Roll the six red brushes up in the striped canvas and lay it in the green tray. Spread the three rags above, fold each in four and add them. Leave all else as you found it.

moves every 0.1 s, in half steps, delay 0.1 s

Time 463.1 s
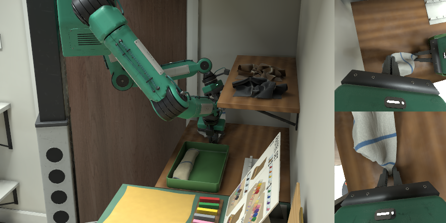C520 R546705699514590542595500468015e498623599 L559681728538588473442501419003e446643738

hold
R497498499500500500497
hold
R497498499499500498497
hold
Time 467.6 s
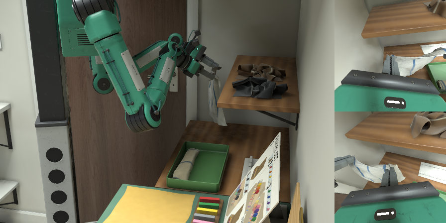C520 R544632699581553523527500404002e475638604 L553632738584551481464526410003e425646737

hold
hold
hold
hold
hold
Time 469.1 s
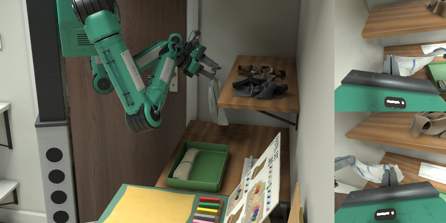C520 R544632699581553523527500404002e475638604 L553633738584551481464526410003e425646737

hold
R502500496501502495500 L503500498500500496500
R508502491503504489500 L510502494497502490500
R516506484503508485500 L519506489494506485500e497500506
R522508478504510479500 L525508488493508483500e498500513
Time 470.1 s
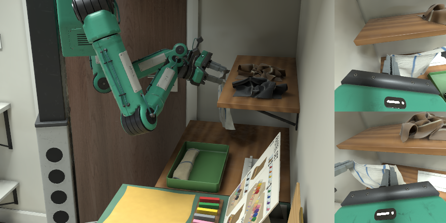C520 R554635694593533516517500401002e472638600 L563636733590531471462526411003e425646742

R531508485501506490500e511496496 L532504496498502492500
R532506487501506490500 L533506497498500492500
R531506485502506492500 L532506496499500494500
R529504486502506492500 L530506497500500493500
R529504486500506493500 L530506497499500494500
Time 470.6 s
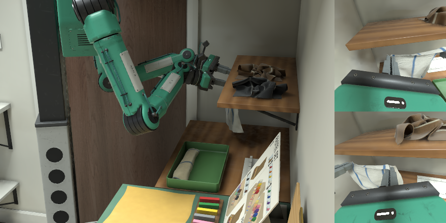C520 R562638691596526513513500401002e474637600 L572638731592525468462526411003e431646745

R524504489501504495500 L525504500499500494500
R517502490501504495500 L519502501
L508498502501498497500
R500496493
L499498505
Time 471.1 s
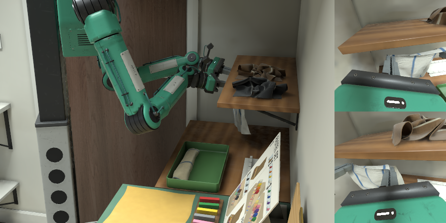C520 R567639690597523511511500401002e475637600 L576639730592521467462526411003e434645747

hold
hold
hold
hold
hold
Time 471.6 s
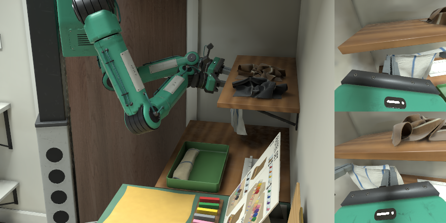C520 R567639690597523511511500401002e475637600 L576639730592521467462526411003e435645747

hold
L499498505
hold
hold
hold
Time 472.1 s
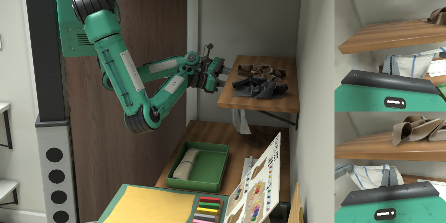C520 R567639690597523511511500401002e475637600 L576639730592521467462526411003e435645747

R495508496499502503500 L497508506504498502500
R491518496500502507500 L492518507506496506500
R487530498500502512500e498500501 L489532509506494510500e494500473
R483538498500502516500 L486540508508494514500e493500467
R480542498498500517500 L482542508506494515500
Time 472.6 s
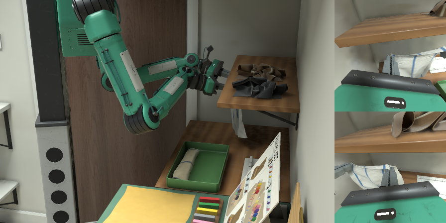C520 R565645691595530511511500401002e474637601 L574645730591529470462526411003e433645743

R478542501498500517500 L478542510506494515500
R474540503498498517500 L475542512507492517500
R471540505497496518500 L473540513507492517500
R468540504497496518500 L472540511507494517500
R468540504498496517500 L472540511507494517500
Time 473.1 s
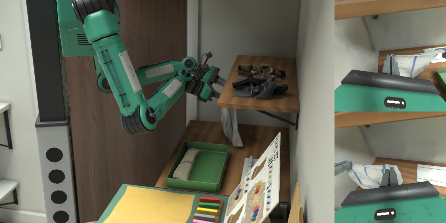C520 R558656692589545513514499401002e471639601 L568657732587543475462525411003e429646738

R468538504498496517500e496502498 L472538511507494517500
R470538503498496517500 L470538512506494515500
R470538503497496518500 L470540512506494515500
R468538504496496516500 L470538512506494515500
R466538505497496515500 L470538512507494517500e493498479
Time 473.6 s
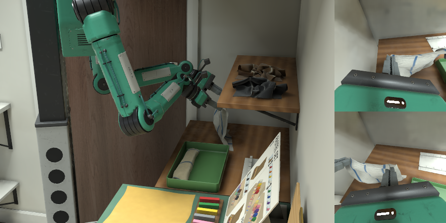C520 R551666694580558515519499402002e469639601 L561667734581555480462524410003e424646735

R466538505498496517500 L470538512507494517500e493498479
R466538505497494518500 L469538511505496518500e493498483
R468536504497494518500 L469536511504496519500
R467536507494492517500 L468536512504494519500
R466536508494492517500 L468538512505494518500
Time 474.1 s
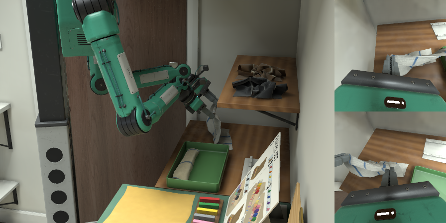C520 R543677696570570517525500403002e467640602 L553677736572568485462521410003e422645731

R465536506495492519500 L466538513505496518500
R465536506495492519500e507498500 L466536513504496519500
R466534508494490517500 L468536512504496519500
R467534507494490517500 L468536509504496519500
R465536506495490519500 L467536510505496520500
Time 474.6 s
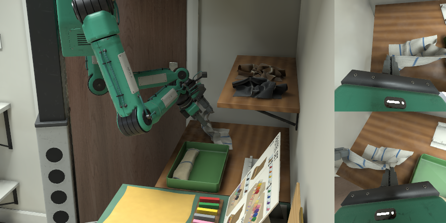C520 R535686699557580518532499405002e468640603 L545687738561579489462517409003e420645729

R463536507495492519500 L467534510504496519500
R464536509496492516500 L467536510501496518500
R467534507495490515500 L468536509500496516500
R468534509496490514500 L468536509498498517500
R470534508495490512500 L470534508497498515500
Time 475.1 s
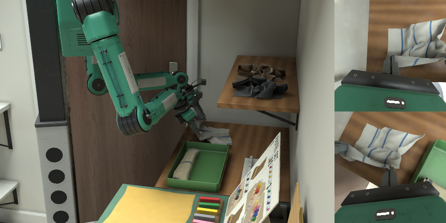C520 R526696701543588519540500408002e468640605 L537697741548588491462512408003e419645730

R467536507495490512500 L472536507497500515500
R469534506495492512500 L472536507497500515500e505500501
R475528505496492509500 L476528507498498513500
R482518505497494506500 L481518504498498508500
R490508503 L489508501499500505500
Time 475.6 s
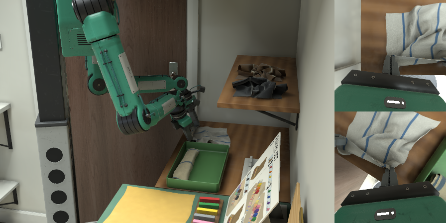C520 R520704702533593518547500412002e467641607 L530705742537592489462505408003e419645730

L496502500
hold
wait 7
L497498499500500500528
hold
hold
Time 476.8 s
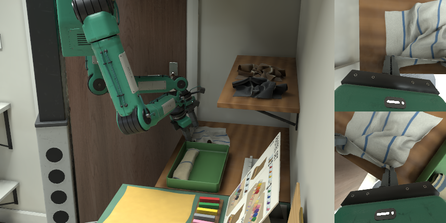C520 R520705703533593518547500412002e467641607 L530705742536593489461504408017e420645731

L500500500
hold
hold
hold
L500486500
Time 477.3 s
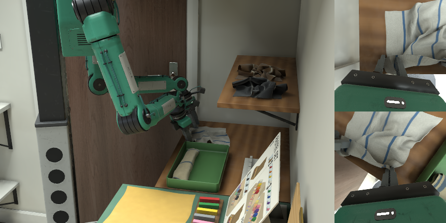C520 R520705703533593518547500412002e467641607 L530705743536593489461504408031e420645731

L502472499499502498500
L511460499499504498500
L519454496
L529454495499504498500
L536456491499504498500
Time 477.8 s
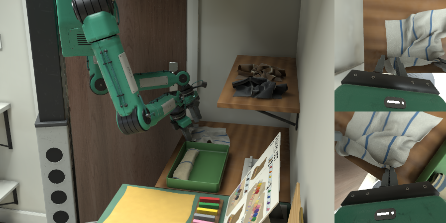C520 R520705703533593518547500412002e467641607 L534696742537592487459504409031e423646732

L539460492498504497500
L538462490
L532470491501502497500
L524478493501502497500
L510488497499502498500
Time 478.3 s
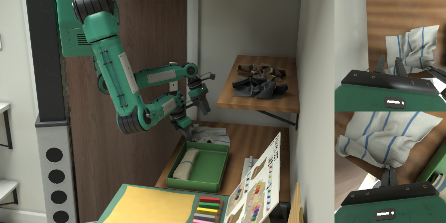C520 R520705703533593518547500412002e467641607 L544688740538591486457504410031e431645732

L502494499
hold
hold
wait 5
L505506497499500498492
L517514493497498495500e511498491
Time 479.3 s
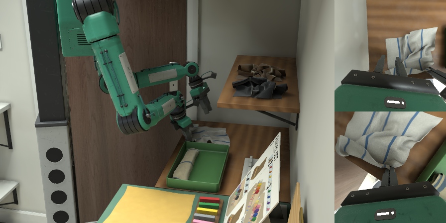C520 R520705703533593518547500412002e467641607 L544687740539591485457504410031e432645732

L529524490493498492492e517498490
L537530488492498491500
L540534489491498489493
L538534490491498489500
L533530490494498490497
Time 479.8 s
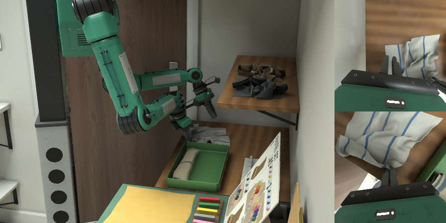C520 R520705703533593518547500412002e467641607 L553695737546587480458501409010e437644732

L527528491495498491500
R497500499 L518522495
L508518498
L503516498
R499500498 L503516498
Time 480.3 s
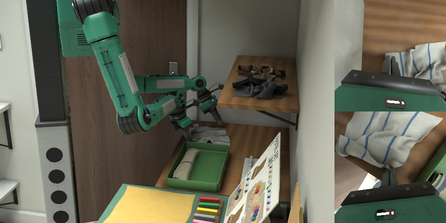C520 R520705703533593518547500412002e467641607 L559702736550584478459501409005e441644732

R499502498 L504516500
L503514501
L502510499
L502508499
hold
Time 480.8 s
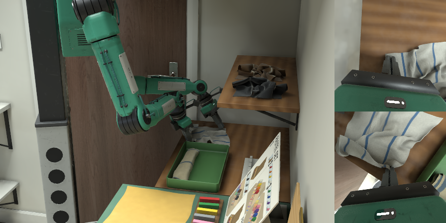C520 R520705703533593518547500412002e467641607 L560706736550584478460501409005e443643733

hold
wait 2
L503502498499500498500
L511502499
L518502499499498498500
L524502498499498498500
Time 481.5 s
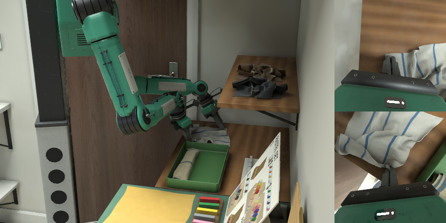C520 R520705702533593518547500412002e467641607 L562706736551583478460501409005e445643733

L528500496
L528500496499500498500
L528500496498498497500
L526500497
L526500497499500498500
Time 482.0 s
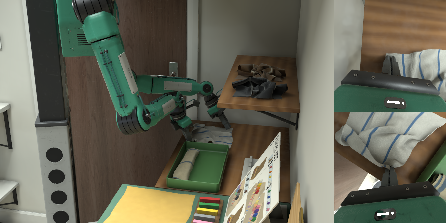C520 R520705702533593518547500412002e467641607 L569706735553582478461500408005e451641734

L529500498500500496500
L529500498
L527500499499498498500
L527500499499498498500
L527500499
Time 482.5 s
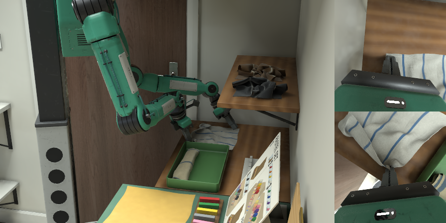C520 R520705702533593518547500412002e467641607 L577706735555580478462500408005e458639735

L528500500499500498500
L528500500499498498500
L528500500498498497500
L527500499
L521500500
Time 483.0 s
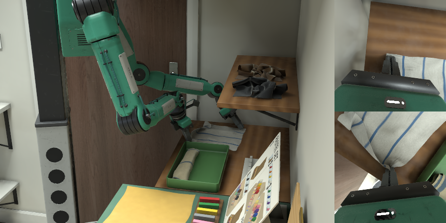C520 R520705702533593518547500412002e467641607 L584706735557579477463500407004e466635736

L514500501
L507500500
hold
hold
hold
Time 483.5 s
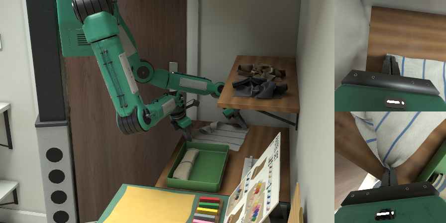C520 R520705702533593518547500412002e467641607 L587706735557579477463500407004e468634737

hold
hold
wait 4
L496488500500500500536e497500490
L490476499
L483462498503502501500
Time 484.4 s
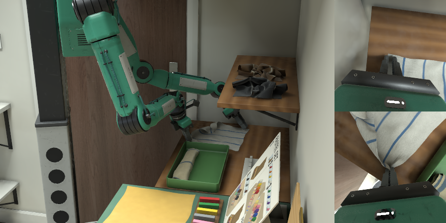C520 R520705703533593518547500412002e467641607 L587704735557579477463500407034e467635735

L473454497504504502500
L463454496506510506500
L458462494508514509500
L454466496510516510500
L452466493510516510500
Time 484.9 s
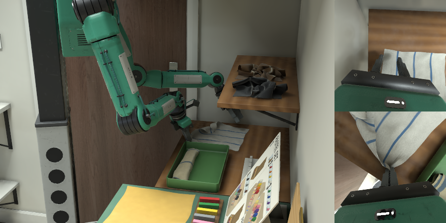C520 R520705703533593518547500412002e467641607 L577694734550584477454503411040e458639734

L452468493509514508500
L450472494509514508500
L446480494511516512500
L441484494512520514500
L440492493512520516500
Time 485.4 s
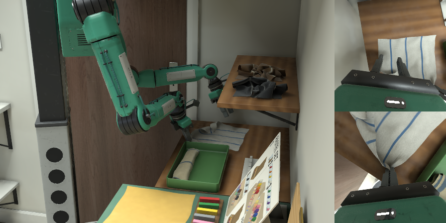C520 R520705702533593518547500412002e467641607 L564687732538590479441507419040e451642736

L440498493512518516500e481504504
L452500493510514513500
L464500493508512509500
L481498499
hold
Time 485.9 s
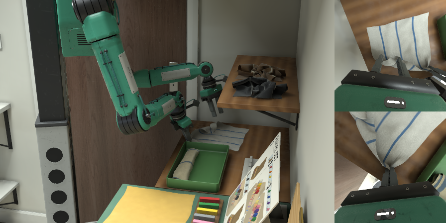C520 R520705702533593518547500412002e467641607 L553687731527595483431506428040e446643737

hold
L499500498
hold
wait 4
L497502499501506502492
L496506498504514502500
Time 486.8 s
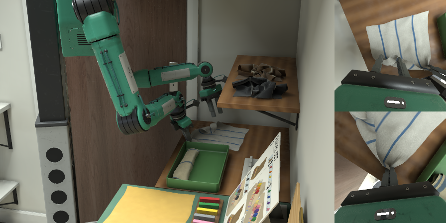C520 R520705702533593518547500412002e467641607 L553688731526595482430506429032e447643738

L495510496505520504494
L493514492506526506500
L492516493506528506500
L492518493506528506500
L492518493504528507500
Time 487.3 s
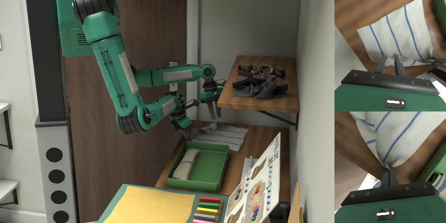C520 R520705703533593518547500412002e467641607 L552692729517597482416505447026e450642742

L493516495504530507500
L493516495506530506500
L493516495505528504500
L493518495505524504500
L494518497503520505500
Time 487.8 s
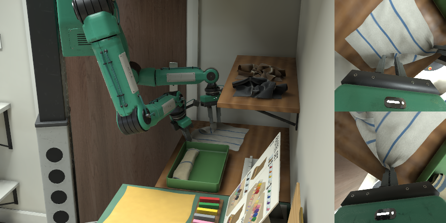C520 R520705702533593518547500412002e467641607 L550697728507598483405502470026e454640747

L495518496502512503500
L496518498
L496520498
L496520498
L498518497
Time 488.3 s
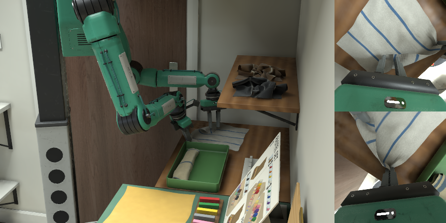C520 R520705702533593518547500412002e467641607 L549702727504599484403500475026e455640747

L499518498
L499516498
L497510499
L497504499
L497502499
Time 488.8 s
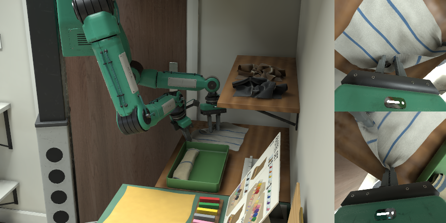C520 R520705702533593518547500412002e467641607 L549706727505599484403500475026e455640747

hold
hold
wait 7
L497498499500502500492
hold
L500498500500500500492
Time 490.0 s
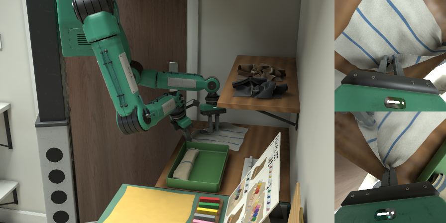C520 R520705702533593518547500412002e467641607 L549706727504599483403500476019e455640747

hold
L500498500500500500496
hold
L497500499500500500497
hold
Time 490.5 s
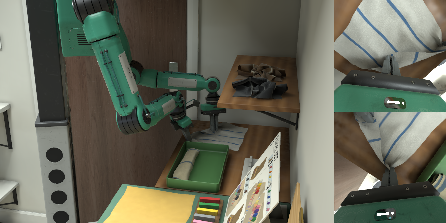C520 R520705702533593518547500412002e467641607 L549706727504599483403500475003e456640747

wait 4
R502494499500498500500 L498494501499498498500e498502492
R507486496500496500500 L499488503499494498500
R512474493501496497500e519492485 L501478502496490498500
R514466492502494496500 L504470502495488499500
R515462489502492496500 L502468503495488499500
